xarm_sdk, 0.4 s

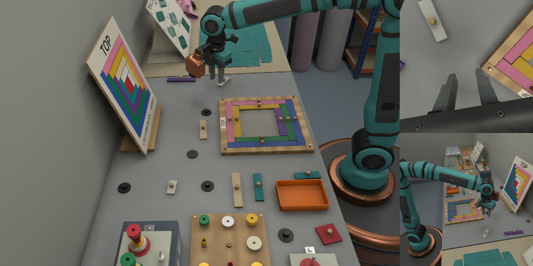R 651 -156 88, 0 0 -100, -76 64 0, 30. Camera 638 907 767, 7 -74 -67, -100 -3 -6
arm.set_servo_cartesian([650.9, -156.1, 87.9, 179.9, 0.2, -130.1])
arm.set_gripper_position(235)

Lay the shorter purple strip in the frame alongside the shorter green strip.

arm.set_servo_cartesian([748.5, -235.4, 87.0, 180.1, -0.2, -113.2])
